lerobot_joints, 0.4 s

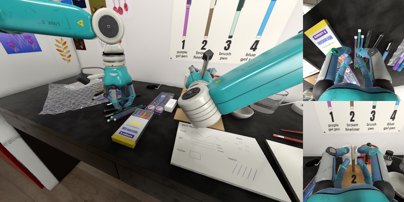R joints 82 22 -109 92 -4 -104 -97, 584 -119 131, 97 -25 3, -15 -68 -72, 31, tips 0 -22 123, 22 0 123, 0 22 123, -22 0 123. L joints 73 42 -73 96 -100 84 162, 466 152 60, -1 1 -100, -7 100 1, 20, tips 0 17 123, 17 0 123, 0 -17 123, -17 0 123. Torso joints 386. Camera 168 11 252, 86 11 -50, 12 -99 0
{"right_j1.pos": 81.6, "right_j2.pos": 22.2, "right_j3.pos": -109.1, "right_j4.pos": 92.0, "right_j5.pos": -4.3, "right_j6.pos": -104.4, "right_j7.pos": -96.6, "right_grip.pos": 25, "right_thumb_x.pos": 0.0, "right_thumb_y.pos": -22.2, "right_thumb_z.pos": 122.9, "right_index_x.pos": 21.8, "right_index_y.pos": 0.0, "right_index_z.pos": 123.3, "right_middle_x.pos": 0.0, "right_middle_y.pos": 22.1, "right_middle_z.pos": 122.9, "right_ring_x.pos": -21.9, "right_ring_y.pos": 0.0, "right_ring_z.pos": 123.0, "left_j1.pos": 73.2, "left_j2.pos": 42.4, "left_j3.pos": -73.3, "left_j4.pos": 95.6, "left_j5.pos": -99.6, "left_j6.pos": 84.2, "left_j7.pos": 161.6, "left_grip.pos": 16, "left_thumb_x.pos": 0.0, "left_thumb_y.pos": 16.7, "left_thumb_z.pos": 123.2, "left_index_x.pos": 16.8, "left_index_y.pos": 0.0, "left_index_z.pos": 123.1, "left_middle_x.pos": 0.0, "left_middle_y.pos": -16.7, "left_middle_z.pos": 122.9, "left_ring_x.pos": -16.8, "left_ring_y.pos": 0.0, "left_ring_z.pos": 123.0, "t1.pos": 385.9}

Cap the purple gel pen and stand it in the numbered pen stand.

{"right_j1.pos": 77.0, "right_j2.pos": 25.3, "right_j3.pos": -100.4, "right_j4.pos": 101.4, "right_j5.pos": -4.3, "right_j6.pos": -107.1, "right_j7.pos": -81.9, "right_grip.pos": 24, "right_thumb_x.pos": 0.0, "right_thumb_y.pos": -22.6, "right_thumb_z.pos": 122.8, "right_index_x.pos": 21.7, "right_index_y.pos": 0.0, "right_index_z.pos": 122.9, "right_middle_x.pos": 0.0, "right_middle_y.pos": 22.0, "right_middle_z.pos": 122.8, "right_ring_x.pos": -22.6, "right_ring_y.pos": 0.0, "right_ring_z.pos": 122.8, "left_j1.pos": 73.1, "left_j2.pos": 42.3, "left_j3.pos": -73.3, "left_j4.pos": 95.5, "left_j5.pos": -99.7, "left_j6.pos": 84.1, "left_j7.pos": 161.6, "left_grip.pos": 16, "left_thumb_x.pos": 0.0, "left_thumb_y.pos": 16.9, "left_thumb_z.pos": 123.4, "left_index_x.pos": 16.5, "left_index_y.pos": 0.0, "left_index_z.pos": 123.3, "left_middle_x.pos": 0.0, "left_middle_y.pos": -17.2, "left_middle_z.pos": 123.0, "left_ring_x.pos": -17.1, "left_ring_y.pos": 0.0, "left_ring_z.pos": 123.2, "t1.pos": 387.0}
